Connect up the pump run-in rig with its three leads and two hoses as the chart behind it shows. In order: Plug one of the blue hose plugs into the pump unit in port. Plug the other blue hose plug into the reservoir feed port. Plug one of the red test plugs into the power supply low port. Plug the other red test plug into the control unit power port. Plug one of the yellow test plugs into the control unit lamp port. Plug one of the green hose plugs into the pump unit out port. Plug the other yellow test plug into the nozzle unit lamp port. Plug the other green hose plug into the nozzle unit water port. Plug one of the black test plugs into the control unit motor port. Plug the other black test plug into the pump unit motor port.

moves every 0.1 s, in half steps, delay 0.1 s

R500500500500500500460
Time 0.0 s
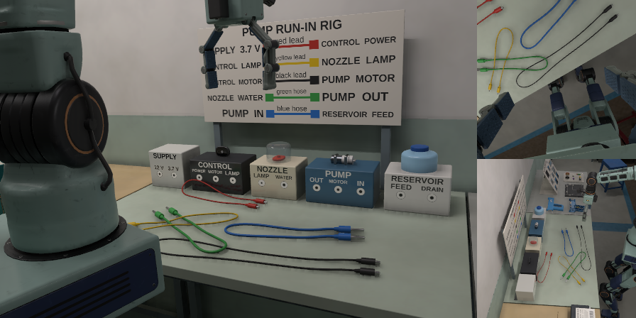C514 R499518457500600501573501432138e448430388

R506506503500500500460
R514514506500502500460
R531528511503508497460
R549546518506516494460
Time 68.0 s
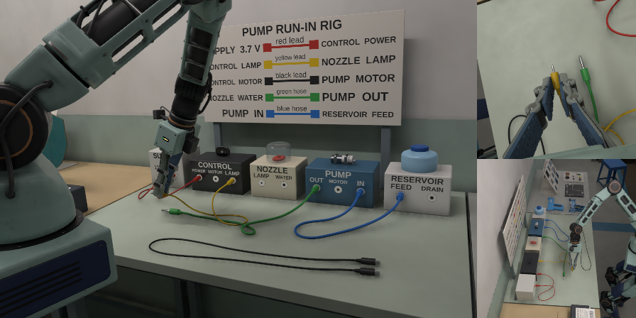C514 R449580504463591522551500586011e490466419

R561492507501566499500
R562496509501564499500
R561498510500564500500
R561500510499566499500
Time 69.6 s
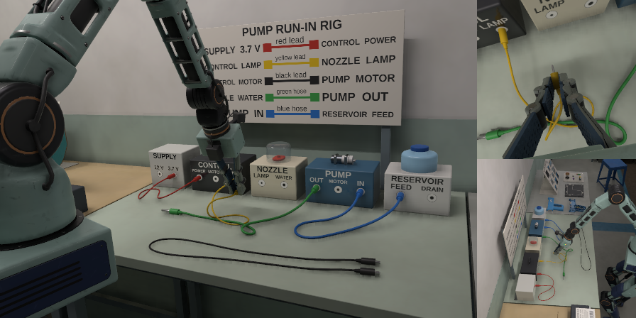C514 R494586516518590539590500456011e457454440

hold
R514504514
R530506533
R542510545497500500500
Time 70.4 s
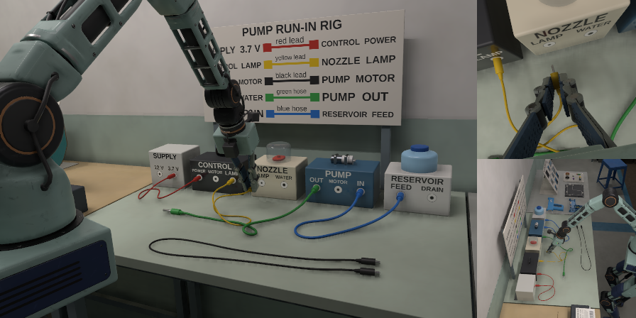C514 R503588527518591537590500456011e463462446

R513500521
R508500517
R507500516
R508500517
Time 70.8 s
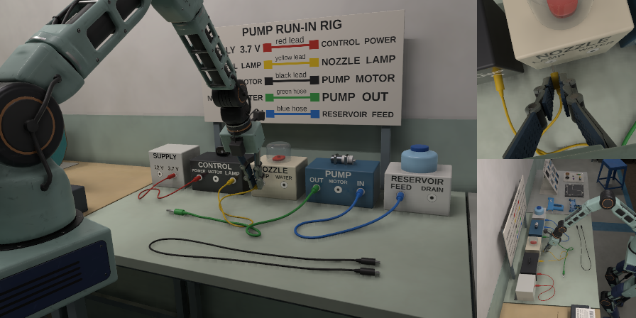C514 R507589532518591537590500456011e465466448

R510498521
R513498524
R514498528
R513496524
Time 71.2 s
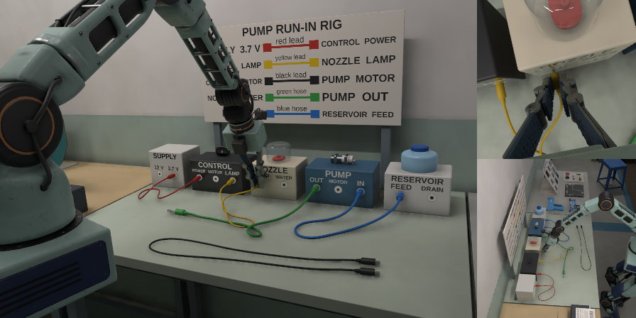C514 R508589535518592536590500456011e465469450

hold
hold
R503496506
R500496497
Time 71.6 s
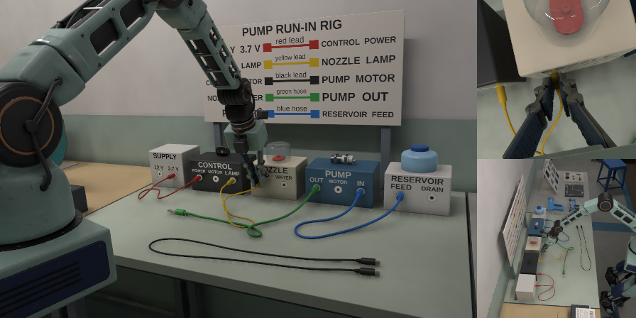C514 R509589536517592536590500456011e466470451

R500496497
hold
hold
R500496497500500500515
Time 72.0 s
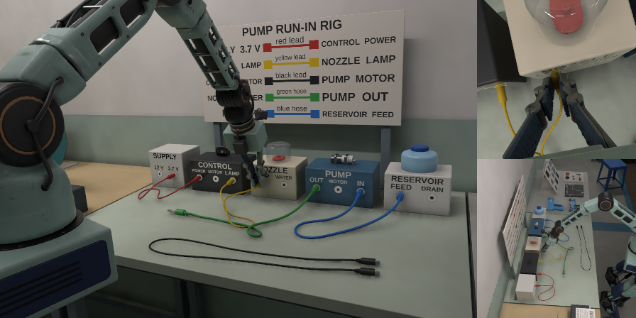C514 R509589536518591537590500456011e465469450

hold
hold
hold
hold
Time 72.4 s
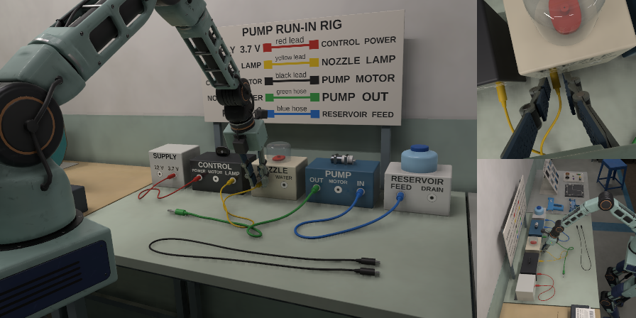C514 R509588536518591538590500456027e465468450

hold
R497494497
R496482493
R484464482500496500500
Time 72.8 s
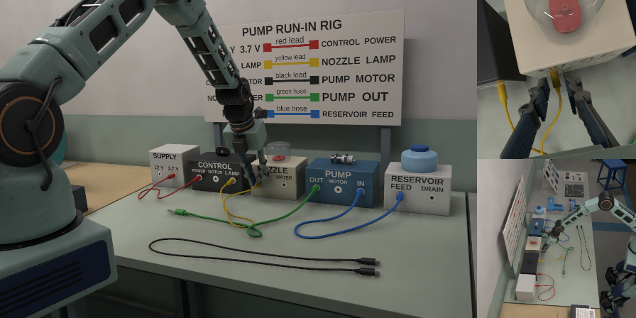C514 R508587535518591538590500456027e465468449

R466448466500486500500
R452444458500468500500
R445458456499446501500
R441474463499432501503
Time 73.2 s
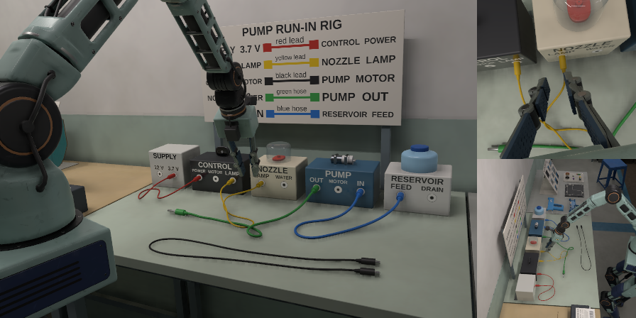C514 R500577528513591540596499472027e464458440

R435484469500428503500
R428492476500428503500
R426500480500430503500
R426508483500430503500
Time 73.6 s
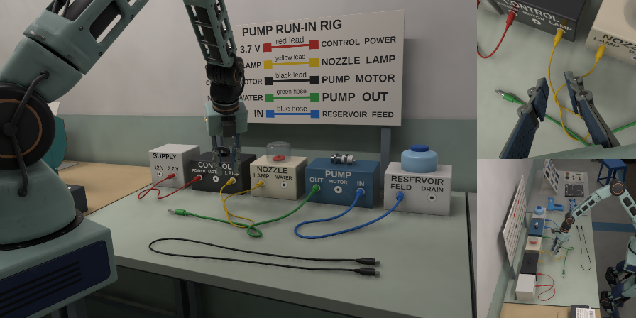C514 R486574522491591541597499524030e476456426

R426516486500428503500
R431522487500430503500
R434530487500432503500e544556513
R441534486500440503500e535554518
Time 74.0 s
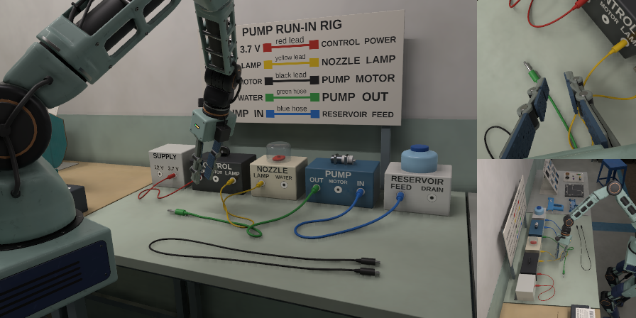C514 R470577518471591530572500570030e485464423

R448534487499450501500e521546521
R458530489500466500500
R470524490500484500500
R483514491500494500500
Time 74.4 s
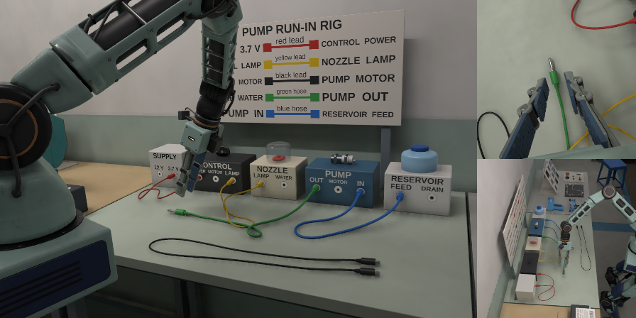C514 R460584516463591519546500589030e491473428

hold
R500502500
hold
hold
R497516500501502501500
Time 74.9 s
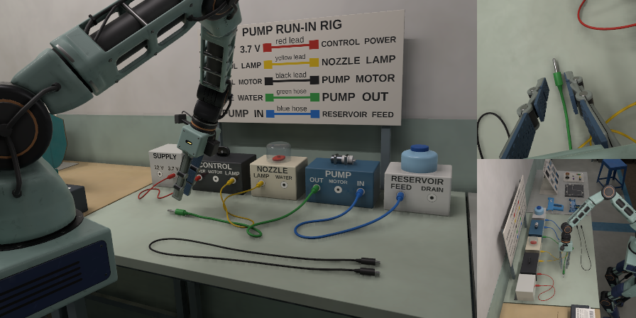C514 R459586515462591519544500590030e491474428

R496534501501504501500
R496550501
R497554503500502500500
R499542501500502500500
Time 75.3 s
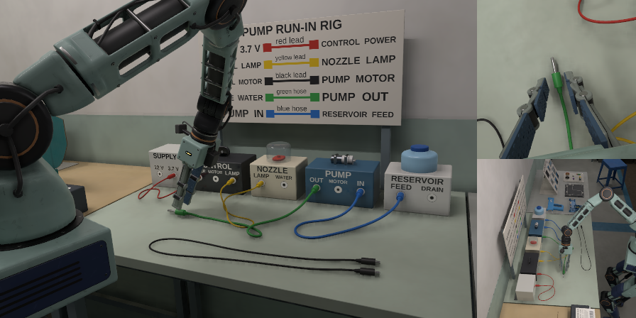C514 R458594515462590520546500589030e492478430

R500526500
R499512499
hold
hold
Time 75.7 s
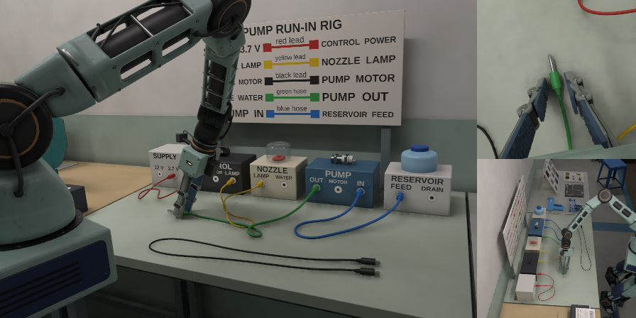C514 R458598515462590520547500588029e493481432

R501506499500500500490
R500506500500500500490
R500506500500500500490
R500504500500500500490
R500504500500500500491
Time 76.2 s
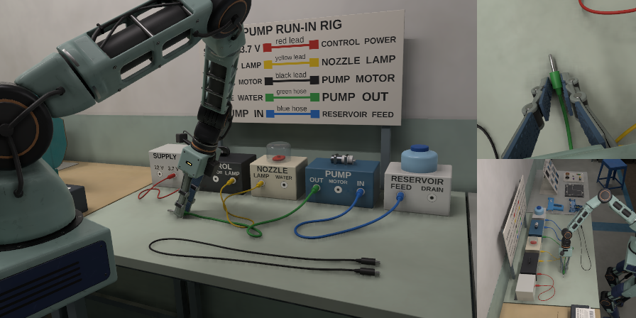C514 R458598515462590520547500588019e493481432

R500504500500500500492
R500504500500500500492
R500504500500500500493
hold
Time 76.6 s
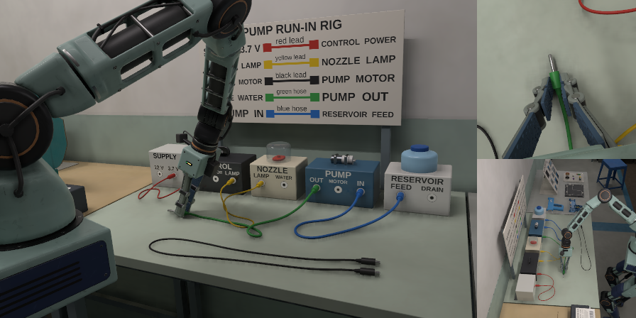C514 R458598515462590520547500588014e493481432

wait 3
R501490501
R504472499500502500500
R514442497500514500500
R525424494500528500500
R540430492499546501500
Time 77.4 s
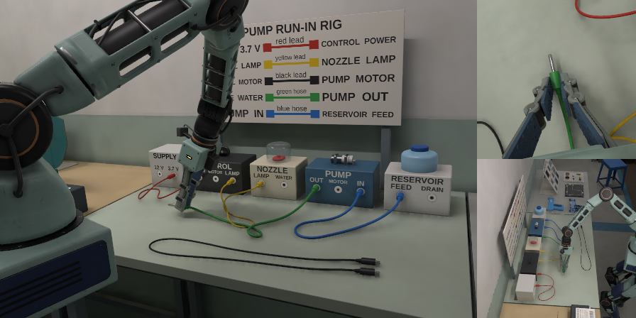C514 R460592515463590522551500586014e492476429

R554448486499560501500
R564464482499568501500
R566474479500568500500
R574486477499568499500
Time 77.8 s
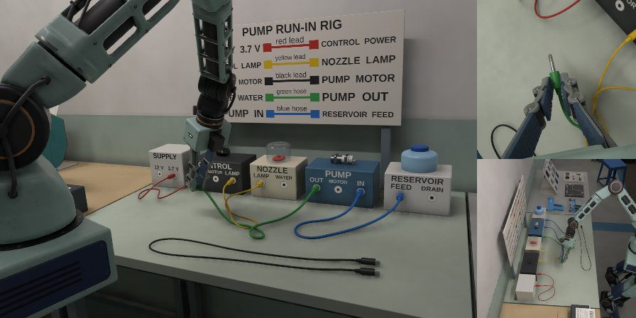C514 R470580512475590535582500558014e485461419

R576494477499570499500
R575502482499570499500
R575508485499570499500
R576516489499568499500
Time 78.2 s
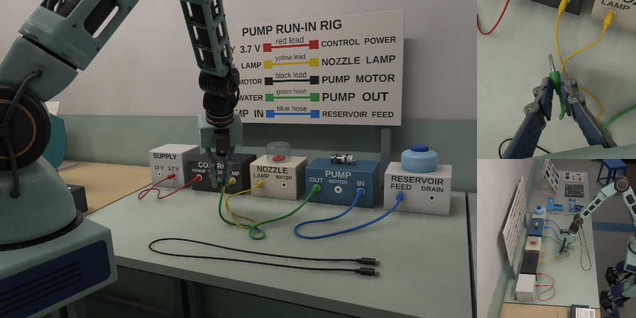C514 R486578507495590543600501510014e476452418

R572522493499564499500
R565528503500552497500
R557532509500538497500
R542528511499520499500
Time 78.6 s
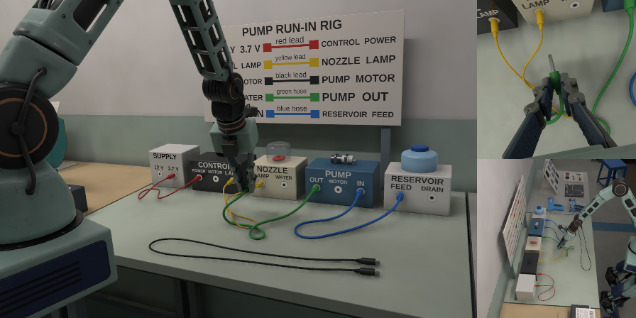C514 R502583506514590540593501464014e467451428

R525522509499508499500
R510512504
hold
R500500500
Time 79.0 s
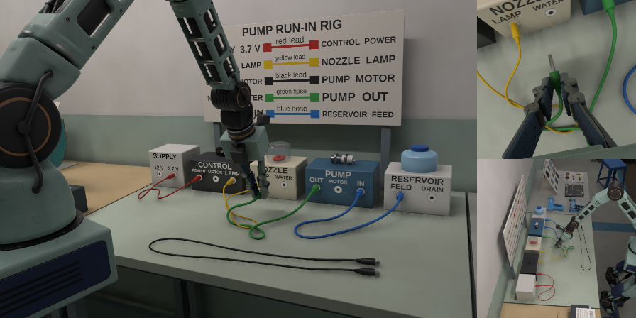C514 R508587508519590538589501455014e467455434

hold
R501500501
R513500513
R525504525
R537506534
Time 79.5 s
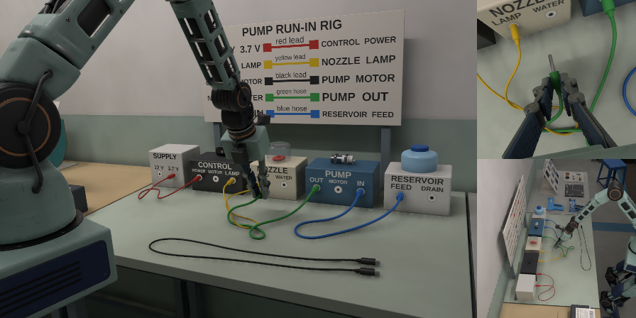C514 R509587509519590538589500455014e468456435

R542506537499500499500
R535504533
R524502530500500500500
R516502524
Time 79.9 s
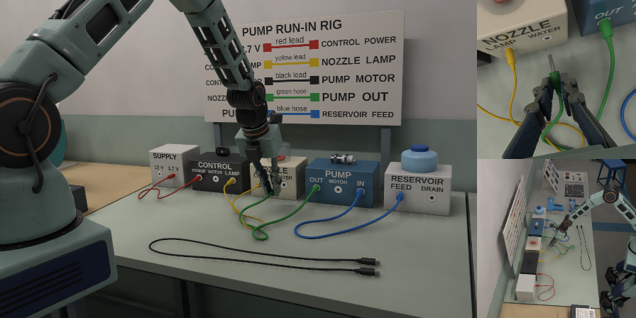C514 R517588517519591537589500455014e471462439

R513500521
R508500517
R507498516
R508500517
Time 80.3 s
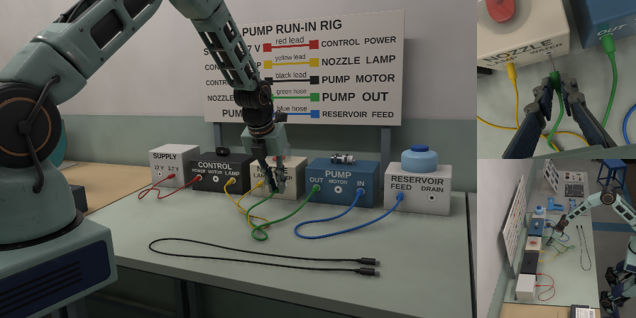C514 R520588521519591537589500455014e473465441

R511500520
R511500520
R511498523
R514498528
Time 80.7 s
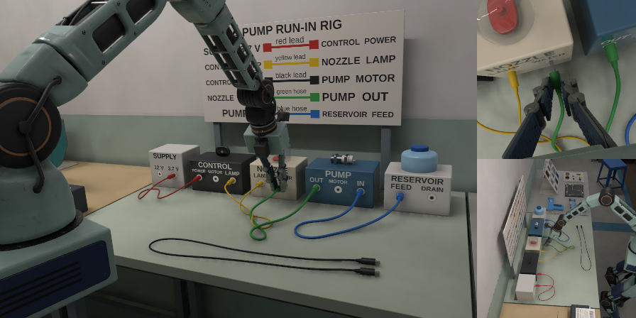C514 R522589524518591537589500455014e473468443

R514498528
R517496531
R520494537
R514496525
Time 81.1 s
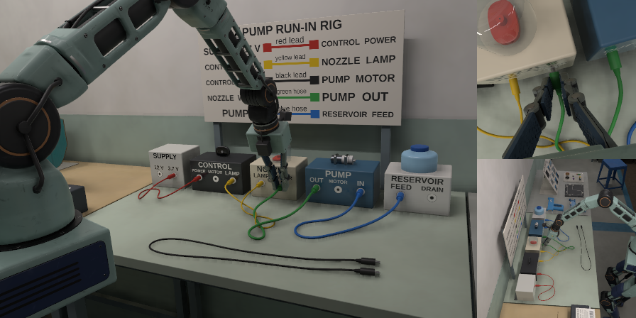C514 R523589528518592536589500455015e474471445

hold
hold
R506494508
R500494500
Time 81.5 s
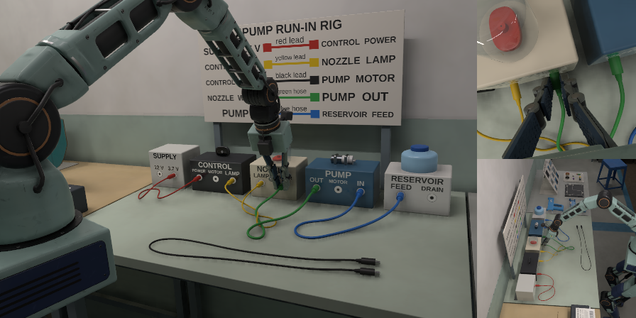C514 R524589529517592535589500455014e474472446

R500494497
hold
hold
R501494499501500499515
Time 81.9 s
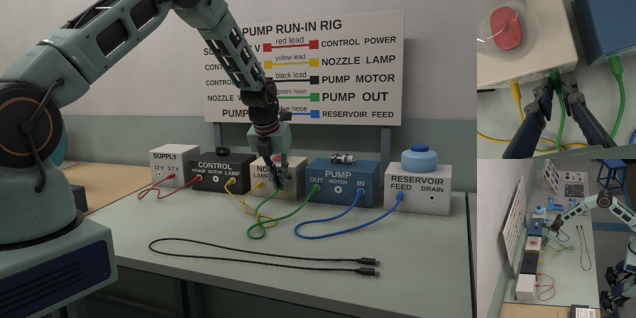C514 R524589529518591537589500455014e474471445

hold
hold
hold
R499500499
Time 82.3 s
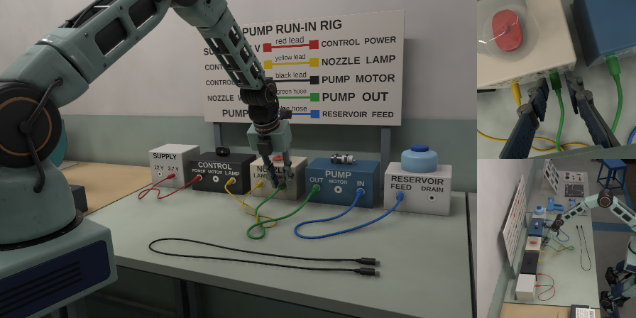C514 R524588529519591538589500455030e474470445

R496490493
R496476484
R496456462500504500500
R500446435499510501500
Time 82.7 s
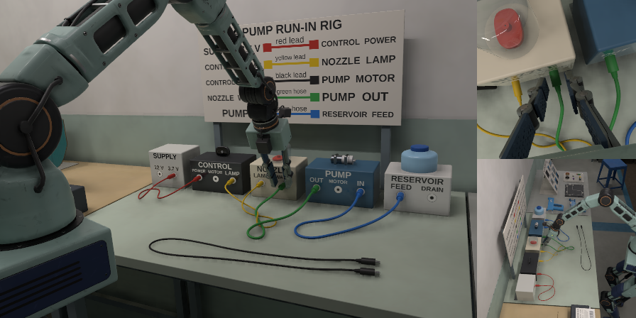C514 R523586527519591538589500455030e473468443

R509450410499526501500
R517462393500544500497
R524474388500554500500
R534484387497560500500
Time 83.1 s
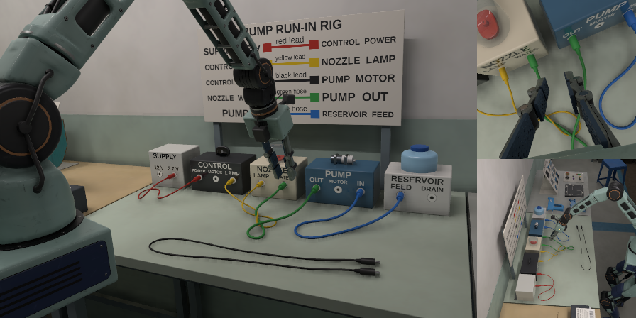C514 R525576509526590534579500439028e465454434

R543494387497562500500
R545500390497560500500
R548506390499560499500
R550510391499560499500
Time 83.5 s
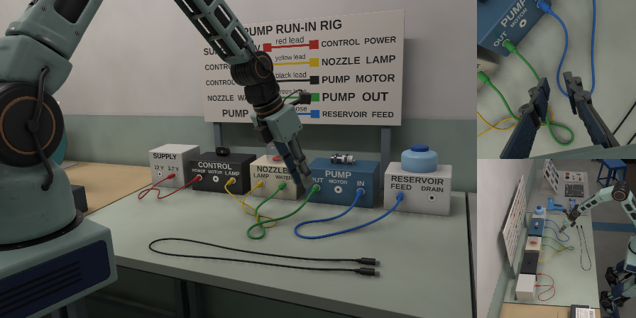C514 R534573484538591519545501411027e456449434

R550516394497560500500
R550520394497562500500
R548528395499560499500
R543530401499554499500
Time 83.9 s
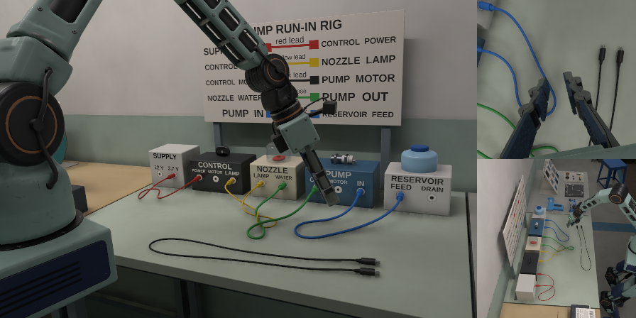C514 R544577461542591501501500400027e455453440

R535532411499542499500
R526530429499526499500
R517522449499512499500
R510514470499504499500
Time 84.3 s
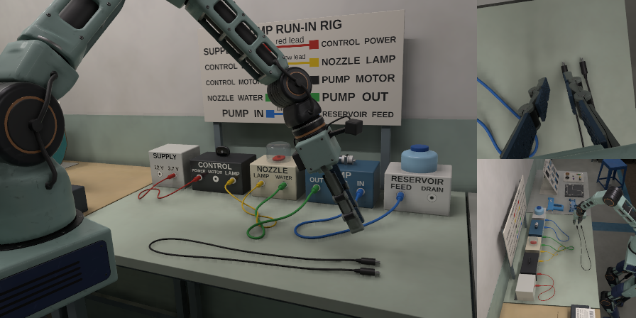C514 R552584442540591487470500405027e461459443

hold
hold
R500500500
hold
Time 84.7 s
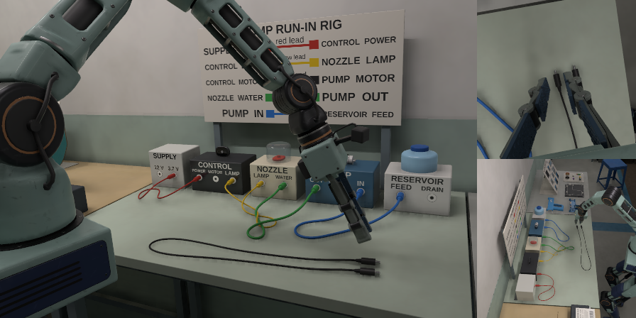C514 R553585438541590486468500405027e463460443

R501502499
R503518500
R504536501
R503552503
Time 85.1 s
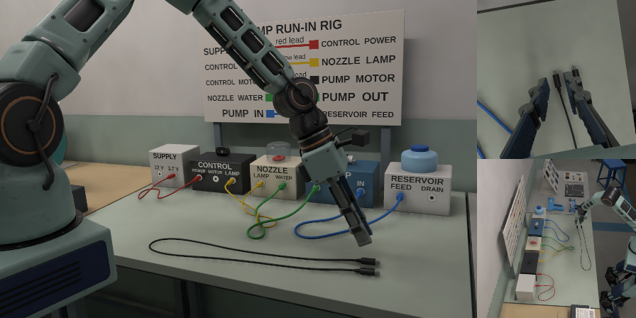C514 R554588438540590486468500405027e464461443

R501556504
R501544501
R500528500
R500512500
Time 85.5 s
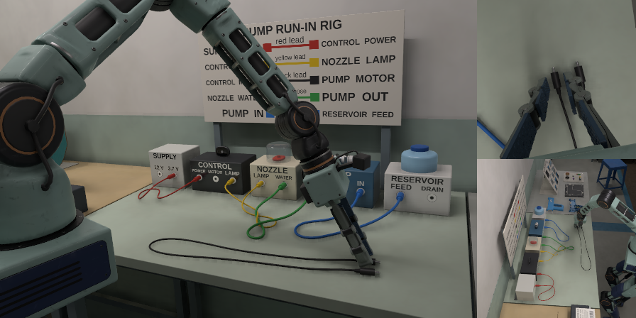C514 R554598439540590486468499405027e469468447

hold
hold
R499504499500500503473
hold
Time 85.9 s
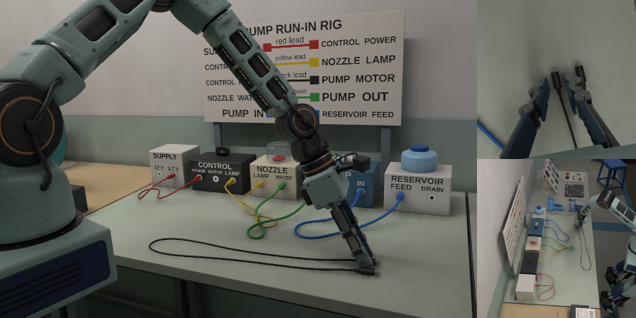C514 R554599439541590487468500405026e470468446

hold
hold
hold
hold
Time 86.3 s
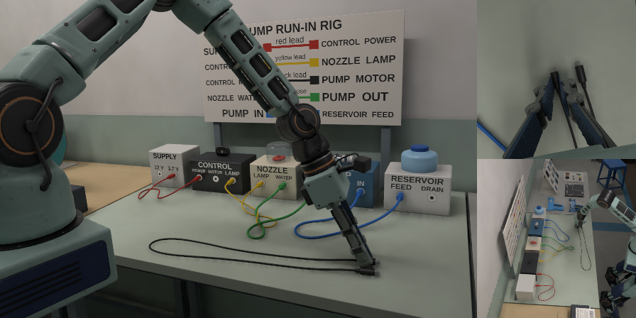C514 R554599439540591487468500405012e470468446

hold
hold
R497488500
R494470503
R482442518499498499500
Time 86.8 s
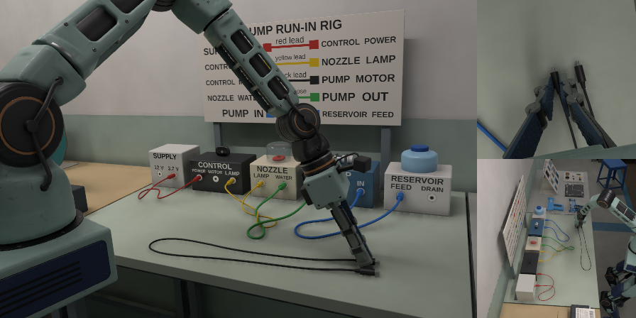C514 R554598439540591486468500405011e470468446

R463424537500492500500
R441424559500480500500
R421434573500466500500
R408450586500458500500
